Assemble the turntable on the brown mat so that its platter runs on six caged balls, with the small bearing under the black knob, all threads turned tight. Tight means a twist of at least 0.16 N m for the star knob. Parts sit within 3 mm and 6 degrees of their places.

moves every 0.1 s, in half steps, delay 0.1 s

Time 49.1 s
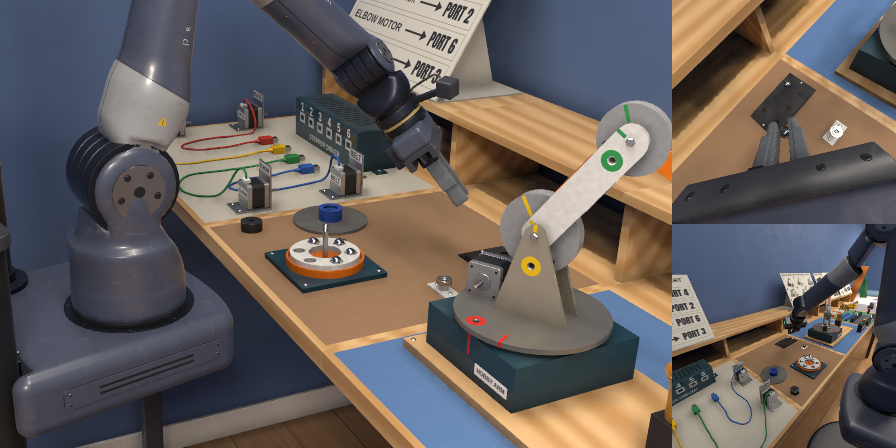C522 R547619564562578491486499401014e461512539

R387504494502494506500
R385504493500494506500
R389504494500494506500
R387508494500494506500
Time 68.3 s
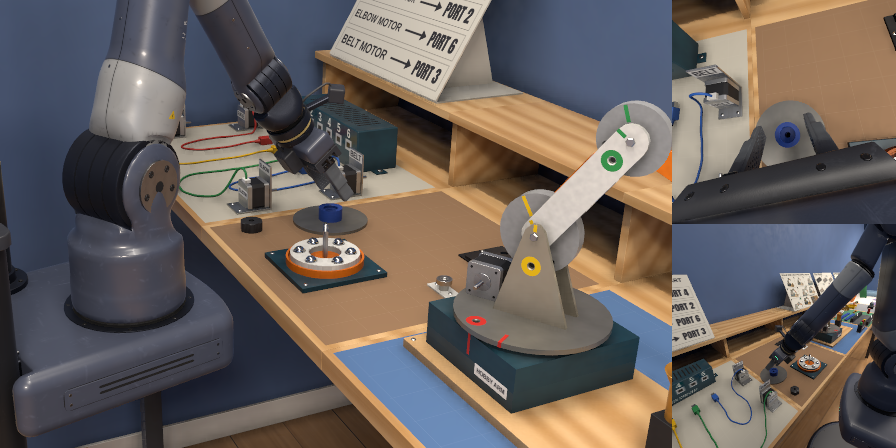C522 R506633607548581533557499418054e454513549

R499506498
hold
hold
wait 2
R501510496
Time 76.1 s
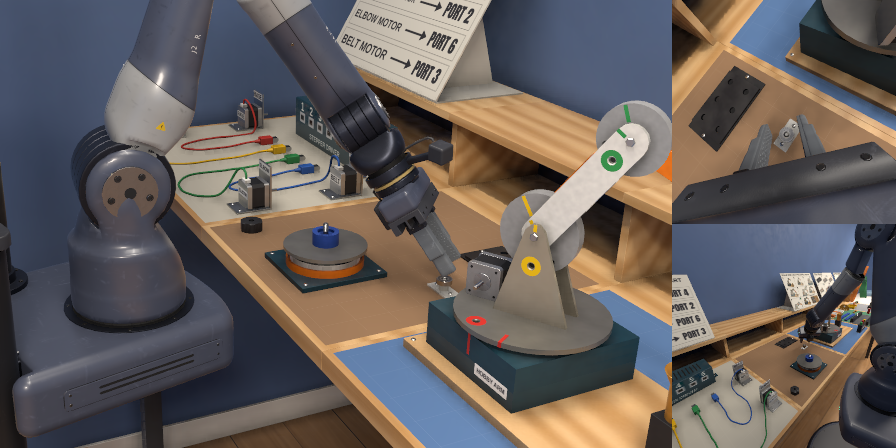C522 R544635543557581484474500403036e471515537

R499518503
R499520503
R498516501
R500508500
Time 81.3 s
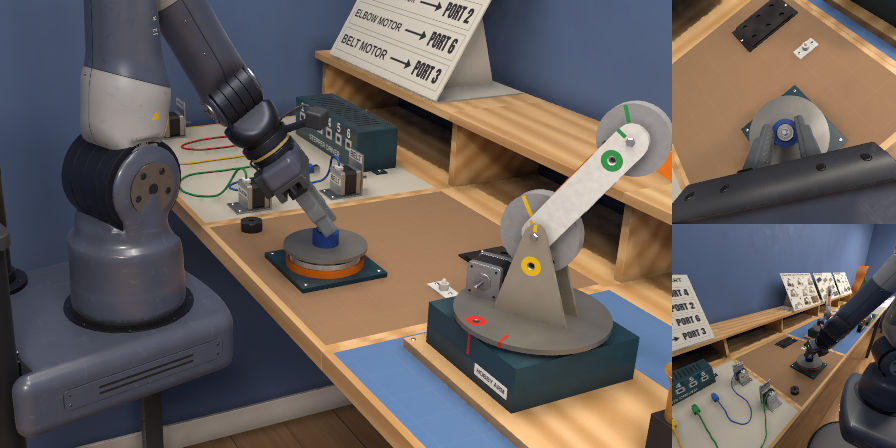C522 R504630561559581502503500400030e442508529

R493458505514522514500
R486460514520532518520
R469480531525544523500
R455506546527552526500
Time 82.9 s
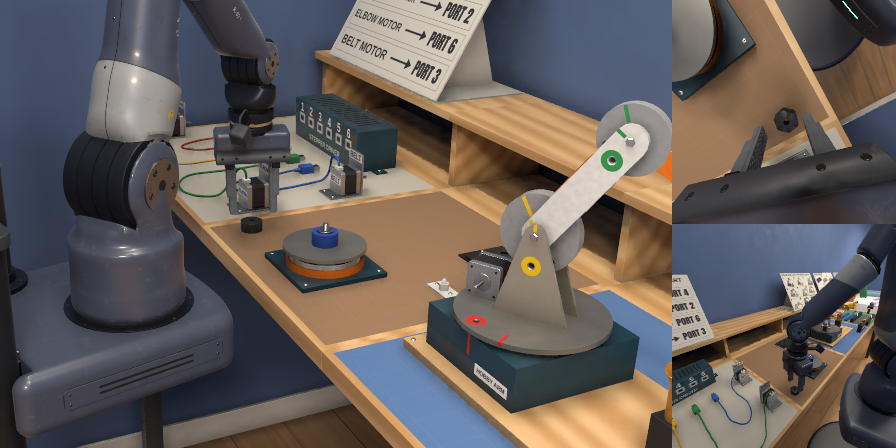C522 R473638594501600500401501483050e451512548

R501500497500500500500
hold
R500500500
R500508500
R500516500
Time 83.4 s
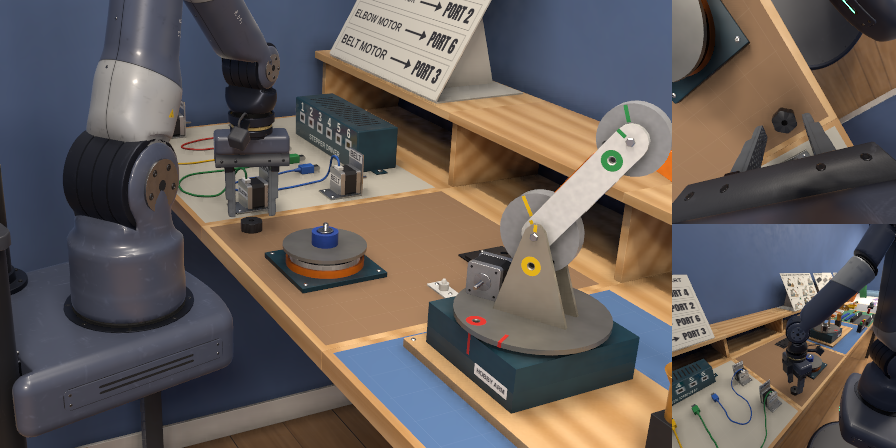C522 R473639594500600500401500484050e451512549

R501524497
R501526497
R499520498
R499508498
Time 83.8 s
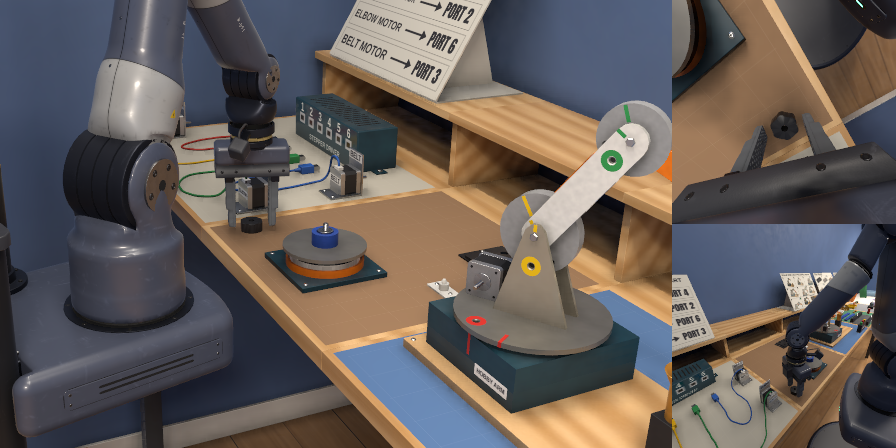C522 R473643594500600499401500484050e453514553

R499502498
hold
R500500500500500500474
hold
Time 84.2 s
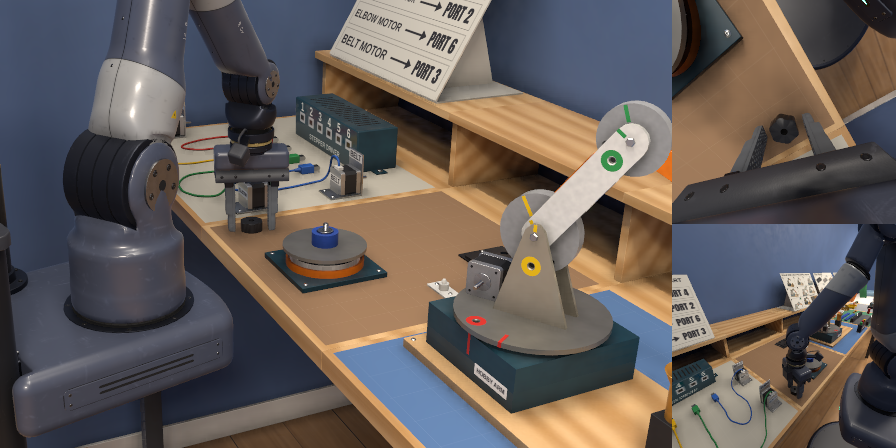C522 R473644594500600500401500484050e454514554

hold
R501498497
hold
hold
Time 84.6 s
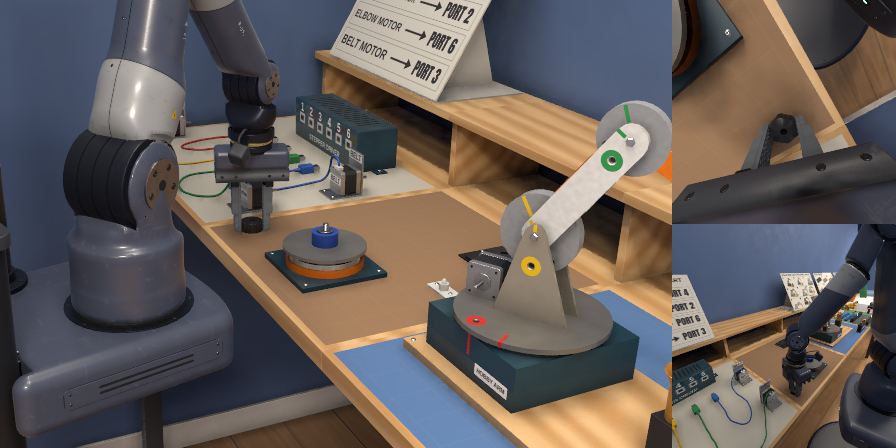C522 R473644594500600499401500484033e454514554

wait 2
R499484498500498500500
R501464497500494500500
R503434497500486500500
R507412491500478500500
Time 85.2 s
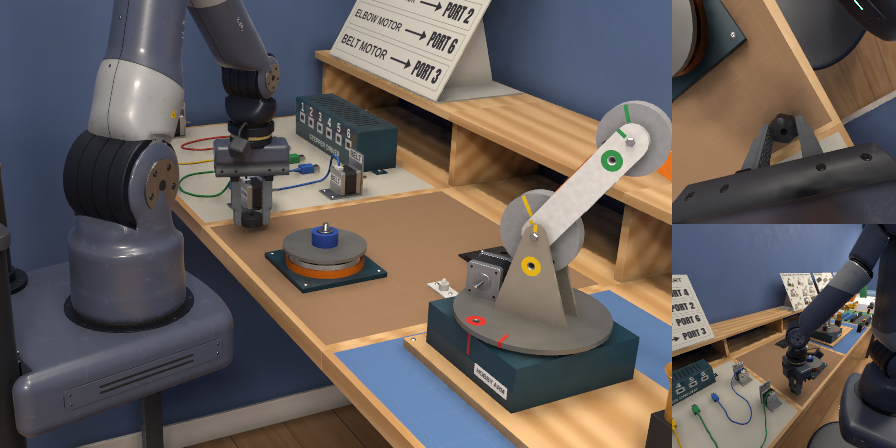C522 R473641594500600499402500482033e452513551

R517416481500470500500
R526432471500464500500
R532460465500462500500
R536478459500462500500
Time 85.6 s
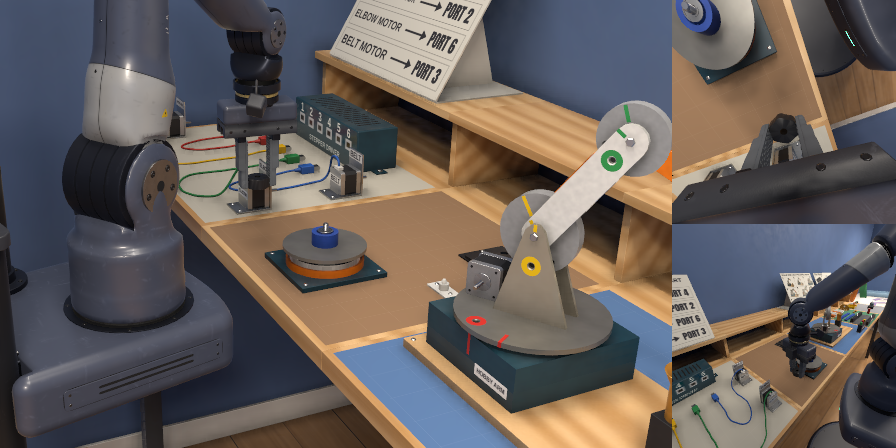C522 R476624591500600500408500462033e445509536

R539492456498464501500
R539496456497462499500
R539498456499462498500
R539498456499462498500
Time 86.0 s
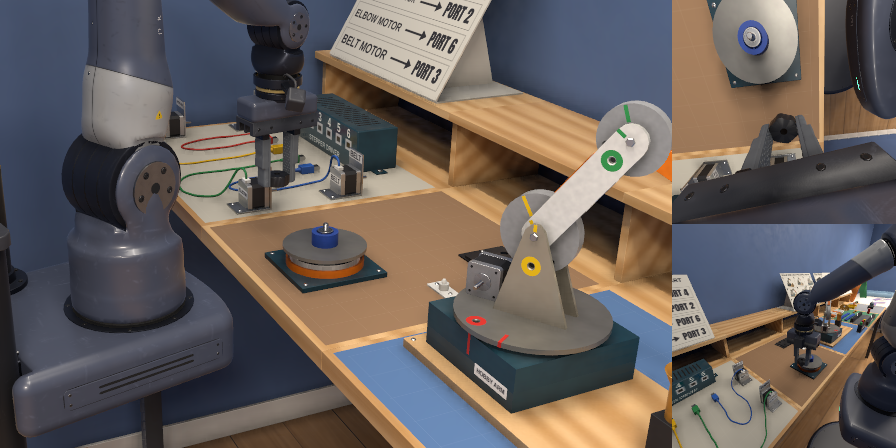C522 R484621581499600500422499437033e444509531

R539498456500462500500
R539496456500462500500
R539498456499462498500
R539500456499462498500
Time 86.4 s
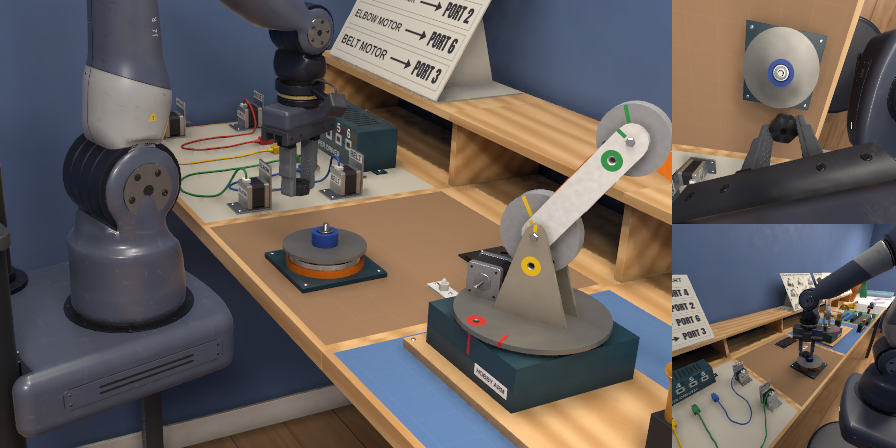C522 R492621572499600500443500418033e444508529

R537508457499464498500
R534516460499466498500
R523524475498476501500
R512528487498488501500
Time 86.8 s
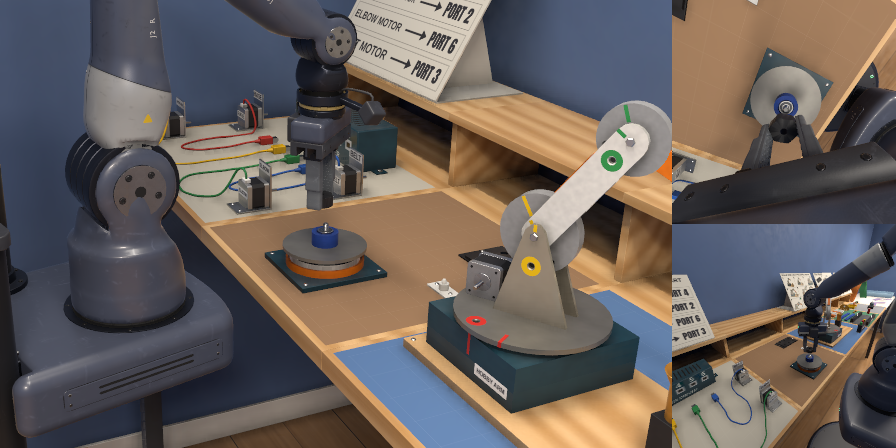C522 R500622563500600500467500406033e446509529

R504520494
hold
hold
hold
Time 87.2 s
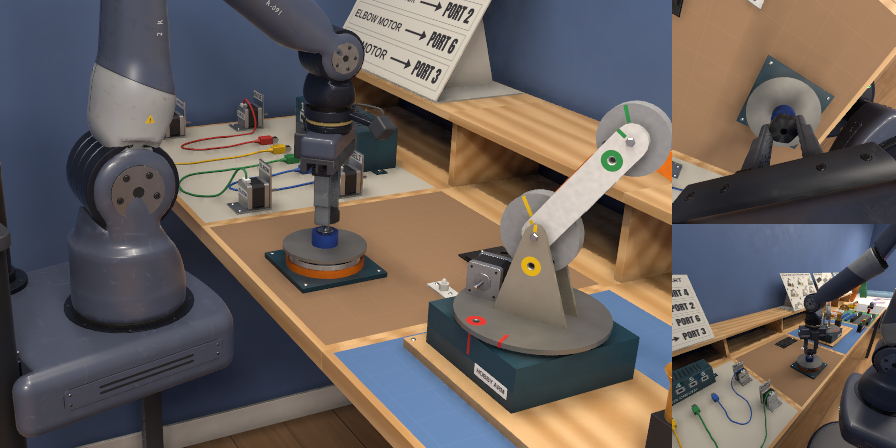C522 R502626561500600499472499404033e449509531

R500500500
R498504501
R498508501
R500510500
R500510500
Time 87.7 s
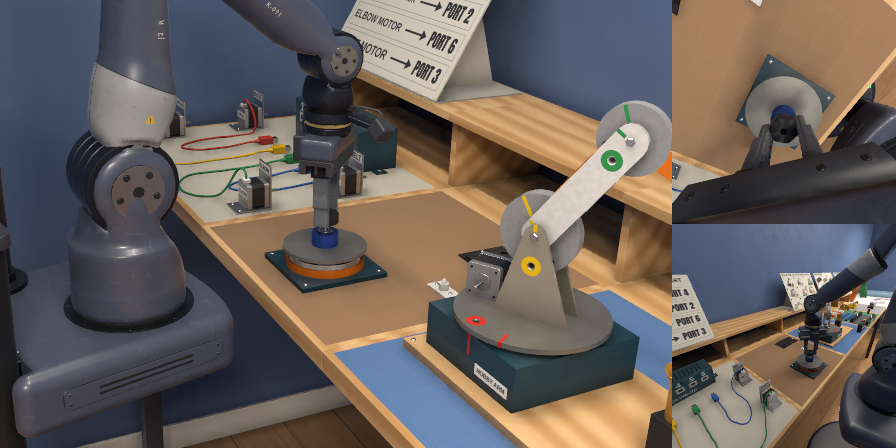C522 R501628561499600499472499404033e450509532

R500508500
R502506499
hold
hold
R502502499500526500500
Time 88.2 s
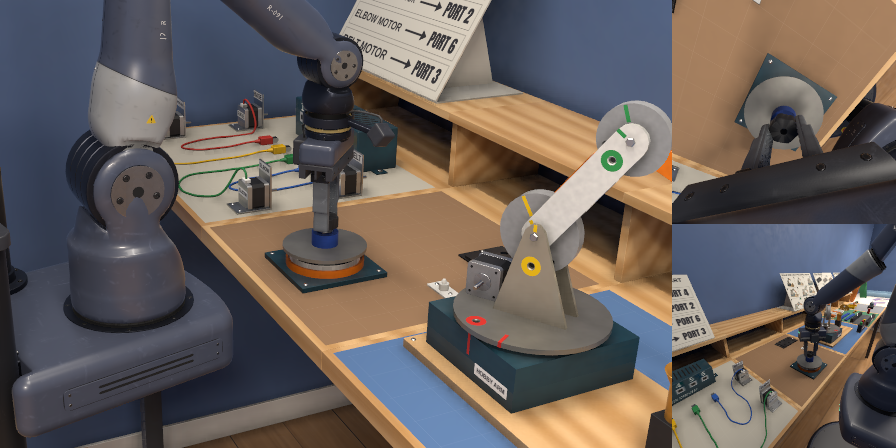C522 R501629561500600499472499404033e451509532

R502502499500556500500
R502502499500582500500
R501502497500598500500
R501502497500606500500
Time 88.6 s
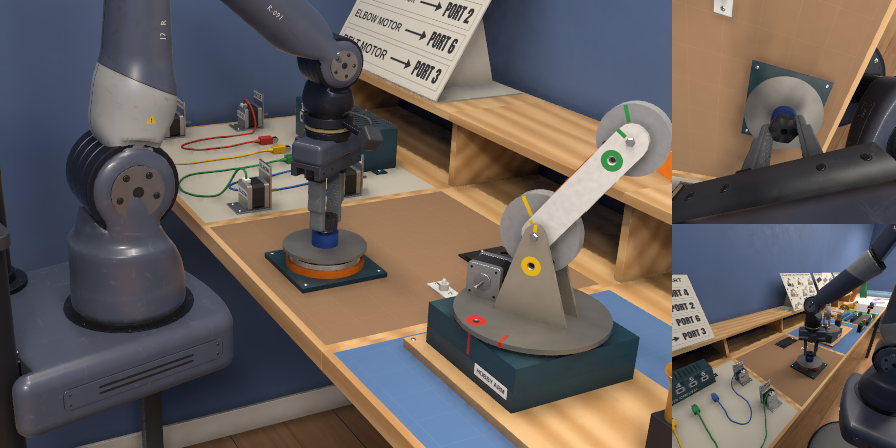C522 R501629561499600500440499420033e451509532

R501502497500608500500
R501502497500608500500
R499502498500610500500
R499502498500608500500
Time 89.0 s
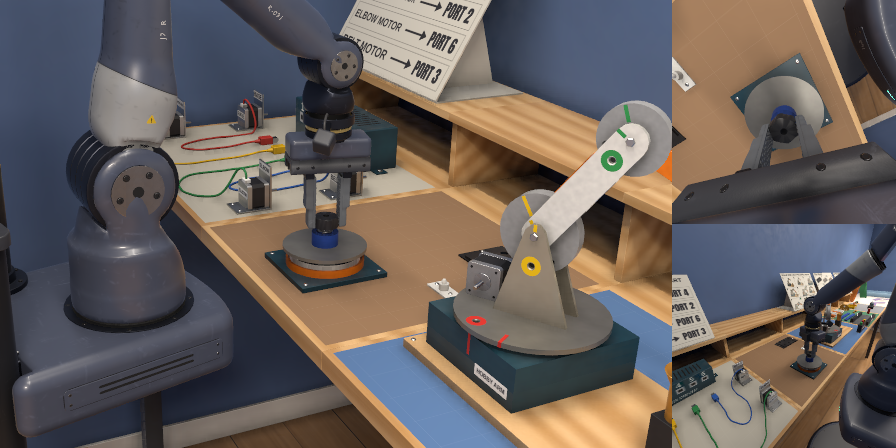C522 R502629561499600500401499488033e451509532

R499502498500610500500
R499502498500612500500
R499502498500612500500
R499502498500610500500
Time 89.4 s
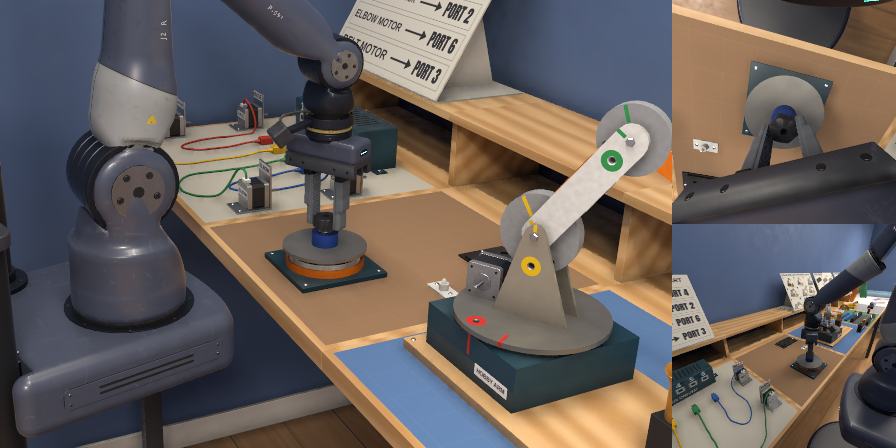C522 R502629561500600500422500563033e451509532

R499502498500608500500
R499502498500608500500
R497502499500612500500
R497502499500608500500
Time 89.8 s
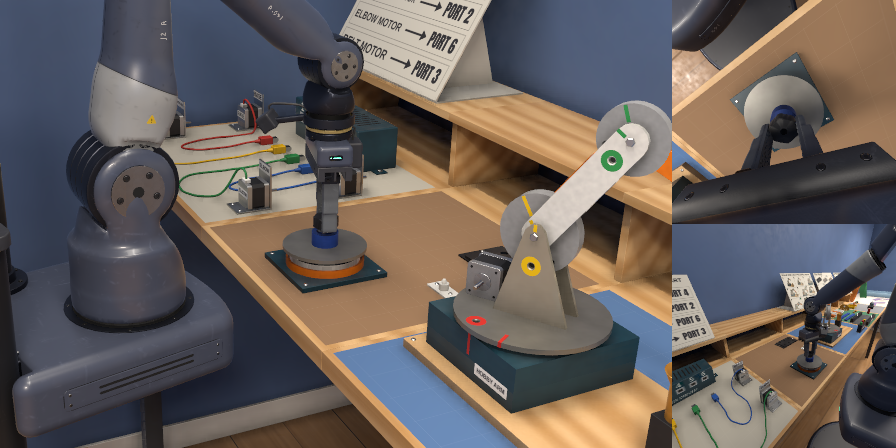C522 R502629561500600500493500600033e451509532

R497502499500610500500
R497502499500608500500
R498504501500610500500
R498504501500610500500
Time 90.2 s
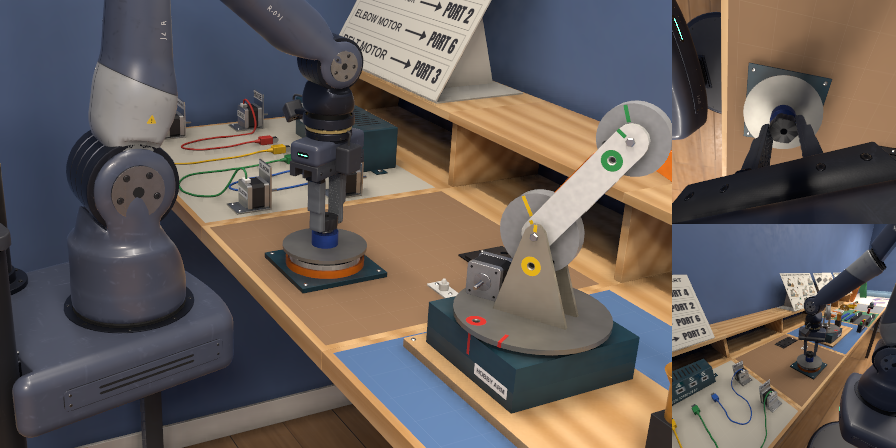C522 R502629561500600500567500574033e451509532

R498504501500612500500
R498504501500610500500
R500504500500608500500
R500504500500606500500
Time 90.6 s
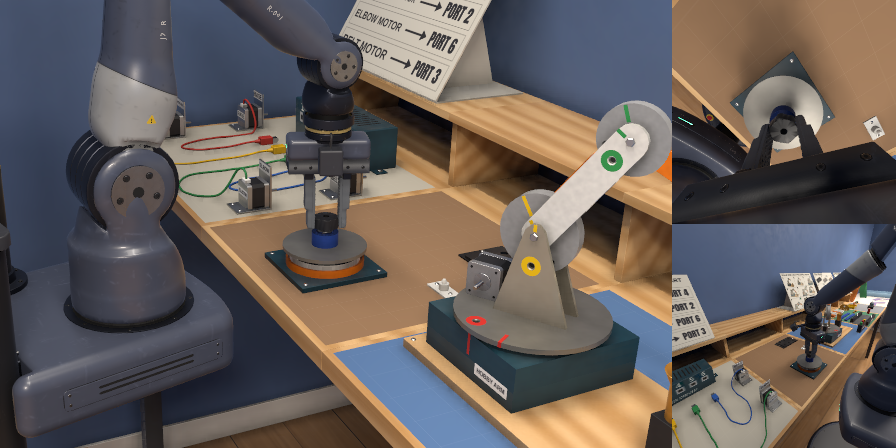C522 R502629561500600499600500501033e451509532

R500504500500602500500
R500504500500580500500
R500504500500548500510
R500504500500522500500
